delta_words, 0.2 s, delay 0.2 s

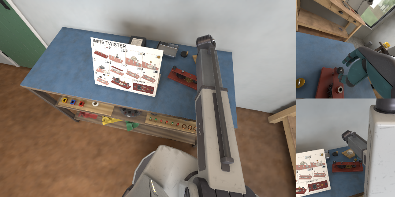R 369 724 511, 0 100 0, 58 0 -81, 34, tips 15 23 122, 24 72 123, 6 72 123, -8 32 78, -18 33 70. Base. Head 34 63. Camera 1663, 0 89 45, 100 0 0

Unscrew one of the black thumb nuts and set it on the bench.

R down 20 away 1 close 15t500507500i500488499m500492500r500499499l500500500 B500500500
